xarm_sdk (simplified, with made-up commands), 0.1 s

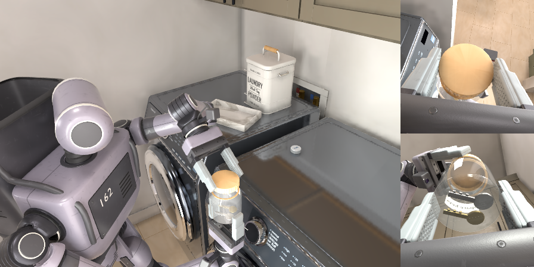R 485 -29 189, 2 -1 100, 81 -59 -2, 78. L 486 -30 288, 62 -54 -57, -65 -76 0, 67. Camera 614 -565 768, -27 80 -54, 96 27 -7
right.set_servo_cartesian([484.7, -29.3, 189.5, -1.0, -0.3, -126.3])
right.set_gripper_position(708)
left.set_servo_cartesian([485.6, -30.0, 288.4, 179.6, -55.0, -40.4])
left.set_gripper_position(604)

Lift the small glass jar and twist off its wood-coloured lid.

right.set_servo_cartesian([484.7, -29.3, 190.5, -1.0, -0.3, -127.3])
right.set_gripper_position(617)
left.set_servo_cartesian([485.5, -30.4, 291.8, 179.9, -54.6, -40.5])
left.set_gripper_position(514)
